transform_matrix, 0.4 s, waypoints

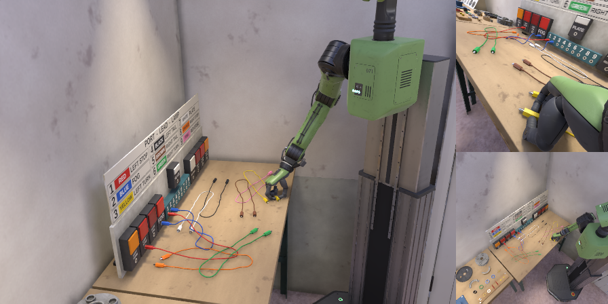R 185 -351 -5, 13 25 -96, 94 -33 4, 2, tips 18 34 105, 19 58 107, 7 43 72, -10 40 64. Base. Camera 1206 824 877, -51 -77 -39, -82 57 -4
matrix: 0.305 0.944 0.127 0.185 0.910 -0.329 0.254 -0.351 0.282 0.038 -0.959 -0.005; gripper: 0.002; thumb: 0.018 0.034 0.105; index: 0.019 0.058 0.107; middle: 0.007 0.043 0.072; ring: -0.010 0.040 0.064
base: 0.000 0.000 0.000

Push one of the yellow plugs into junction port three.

matrix: 0.292 0.948 0.126 0.184 0.913 -0.315 0.261 -0.351 0.287 0.039 -0.957 0.013; gripper: 0.001; thumb: 0.018 0.039 0.103; index: 0.020 0.054 0.106; middle: 0.007 0.043 0.067; ring: -0.010 0.040 0.059
